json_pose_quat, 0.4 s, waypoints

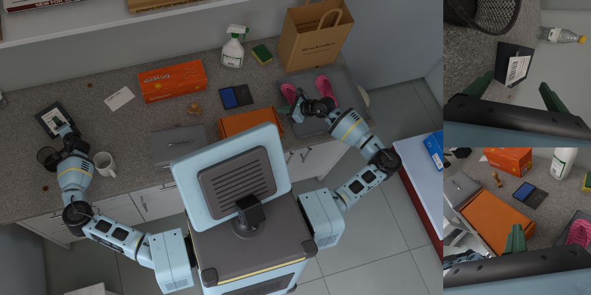R 509 -326 164, 47 58 -67, 77 -64 -1, 0. L 678 576 112, 76 36 -54, 49 22 84, 98. Base. Camera -191 194 1638, 37 -14 -92, -27 -96 4
{"right": {"position": [0.509, -0.326, 0.164], "rotation": [0.178, -0.827, -0.388, -0.367], "gripper": 0.000}, "left": {"position": [0.678, 0.576, 0.112], "rotation": [0.256, 0.475, 0.737, 0.407], "gripper": 0.098}, "base": [0.000, 0.000, 0.000]}

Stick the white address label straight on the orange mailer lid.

{"right": {"position": [0.509, -0.327, 0.164]}, "left": {"position": [0.701, 0.587, 0.095], "rotation": [0.256, 0.475, 0.736, 0.408], "gripper": 0.058}}
